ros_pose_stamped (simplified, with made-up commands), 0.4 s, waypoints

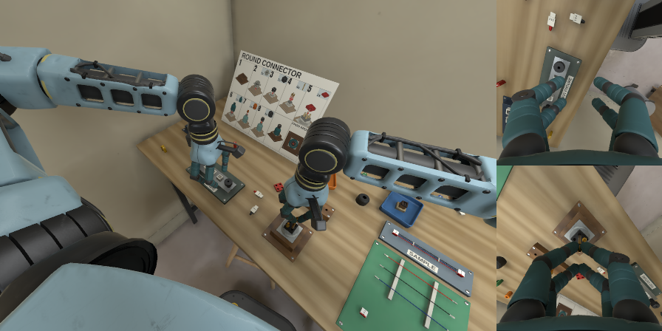R 361 28 931, 0 0 -100, -50 87 0, 0, tips 19 -7 132, 19 9 131, -19 5 131, -19 -6 130. L 356 262 948, 0 0 -100, -99 -11 0, 40, tips 18 28 131, 19 -28 131, -19 -28 131, -19 28 131. Base. Camera 122 36 1355, 57 29 -77, 45 -89 0
right_pose: {position: {x: 0.3610, y: 0.0282, z: 0.9310}, orientation: {x: -0.258, y: 0.966, z: 0.002, w: 0.001}}
right_gripper: {position: 0.0000}
right_thumb: {thumb_x: 0.0190, thumb_y: -0.0071, thumb_z: 0.1317}
right_index: {index_x: 0.0186, index_y: 0.0088, index_z: 0.1313}
right_middle: {middle_x: -0.0186, middle_y: 0.0050, middle_z: 0.1306}
right_ring: {ring_x: -0.0186, ring_y: -0.0062, ring_z: 0.1302}
left_pose: {position: {x: 0.3564, y: 0.2620, z: 0.9475}, orientation: {x: 0.746, y: -0.666, z: -0.002, w: 0.001}}
left_gripper: {position: 0.0396}
left_thumb: {thumb_x: 0.0183, thumb_y: 0.0278, thumb_z: 0.1311}
left_index: {index_x: 0.0186, index_y: -0.0280, index_z: 0.1313}
left_middle: {middle_x: -0.0186, middle_y: -0.0280, middle_z: 0.1312}
left_ring: {ring_x: -0.0186, ring_y: 0.0280, ring_z: 0.1310}
base: {forward: 0.0000, left: 0.0000, turn_left: 0.000}

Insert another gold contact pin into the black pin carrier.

right_pose: {position: {x: 0.3616, y: 0.0276, z: 0.9263}, orientation: {x: -0.257, y: 0.966, z: -0.002, w: 0.000}}
right_thumb: {thumb_x: 0.0190, thumb_y: 0.0026, thumb_z: 0.1271}
right_index: {index_x: 0.0186, index_y: -0.0065, index_z: 0.1241}
right_middle: {middle_x: -0.0186, middle_y: -0.0070, middle_z: 0.1249}
right_ring: {ring_x: -0.0186, ring_y: 0.0047, ring_z: 0.1247}
left_pose: {position: {x: 0.3563, y: 0.2625, z: 0.9475}, orientation: {x: 0.746, y: -0.666, z: -0.002, w: 0.001}}
left_gripper: {position: 0.0392}
left_thumb: {thumb_x: 0.0183, thumb_y: 0.0276, thumb_z: 0.1311}
base: {forward: 0.0001, left: 0.0001, turn_left: 0.001}
